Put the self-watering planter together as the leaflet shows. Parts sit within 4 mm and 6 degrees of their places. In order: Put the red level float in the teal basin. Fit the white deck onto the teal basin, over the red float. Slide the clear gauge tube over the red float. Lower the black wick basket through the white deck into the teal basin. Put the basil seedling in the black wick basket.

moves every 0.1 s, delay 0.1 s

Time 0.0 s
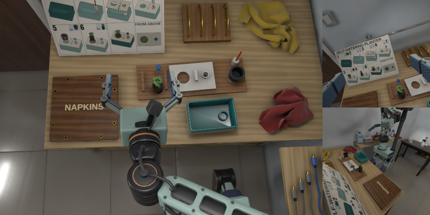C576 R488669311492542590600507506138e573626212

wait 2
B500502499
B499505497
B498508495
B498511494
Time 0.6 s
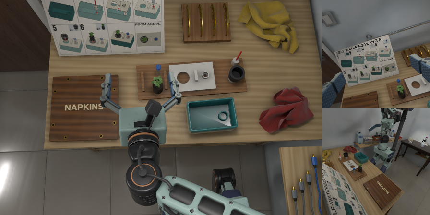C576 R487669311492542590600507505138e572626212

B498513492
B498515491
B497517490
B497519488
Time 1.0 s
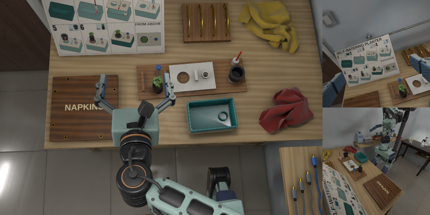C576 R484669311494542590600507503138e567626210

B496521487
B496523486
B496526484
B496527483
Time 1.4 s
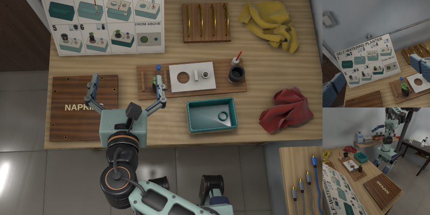C576 R478669310499542591600507498138e556626205

B495529482
B495531482
B495533481
B495534480
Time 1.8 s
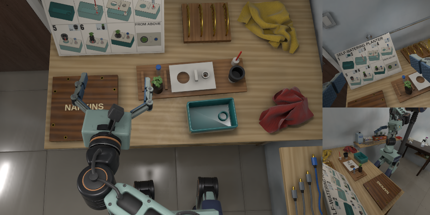C576 R472669310503542591600507493138e546626201

B494535478
B494536478
B494537477
B494538477
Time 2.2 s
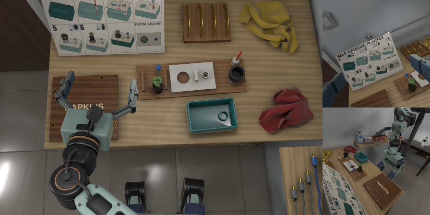C576 R464669310509542590599507487138e531626197

B494539476
B494540476
B494540476
B494539476
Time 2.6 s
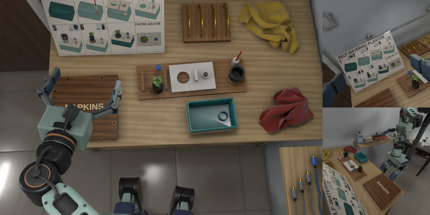C576 R455669311516542589598507480138e513626193

B494540476
B494540476
B494540476
B494539476
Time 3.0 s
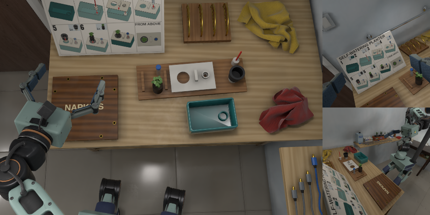C576 R446669312522542588596507473138e495626191

B494539476
B494538477
B494537478
B494536478
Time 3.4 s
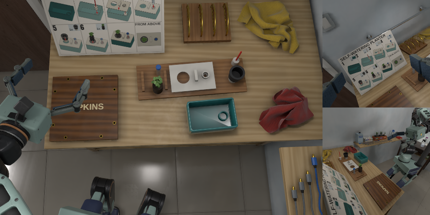C576 R437669315528542586594507466138e478626190

B494535479
B495533480
B495532480
B495531481
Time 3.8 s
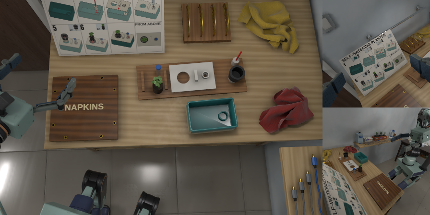C576 R429669317535542584591507459138e458626190

B495530482
B496528483
B496526484
B496523486
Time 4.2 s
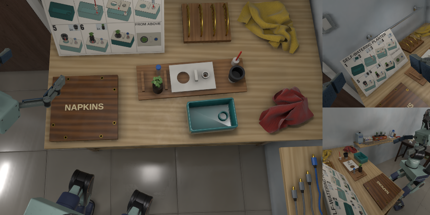C576 R423669319538542582589507455138e448626191

B496521487
B497519488
B497518490
B497515491
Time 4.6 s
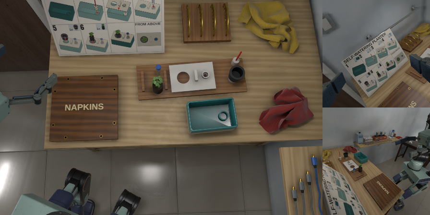C576 R419669321542542580587507451138e438626192

B498513492
B499510494
B499508496
B499505497
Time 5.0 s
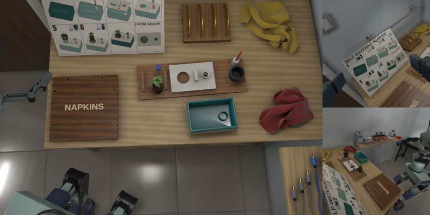C576 R416669323543542580586507449138e432626193

hold
hold
hold
R512506501499502500460
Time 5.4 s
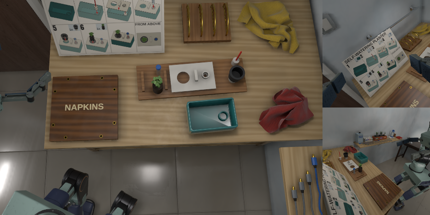C576 R416669323544542579586507449138e431626193

R525513502499505500460
R538520503498508501460
R546525505498510501460
R550527510498511500460
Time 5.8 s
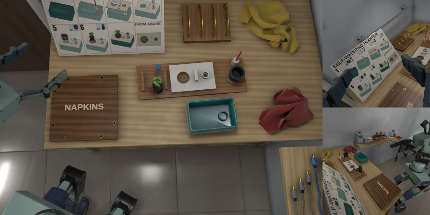C576 R428675324550544574581506442105e430625194

R552529515497512501460
R549527521497513501472
R548527525498513501500
R547526526498512501500
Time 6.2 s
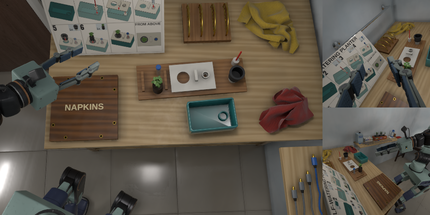C576 R450688332562548562569505427055e420622204

R550524524498510501500
R552522521498507501500
R553521517498505502500
R555520514498504502500
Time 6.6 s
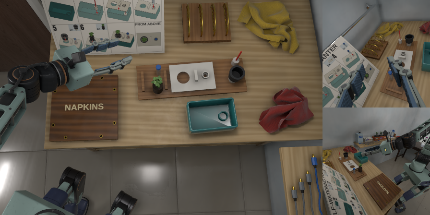C576 R473698341569551551558503418055e410623226

R557520512498503502500e496512542
R556520510498502502500e503514540
R556519509498502502500
R557520509498501502500
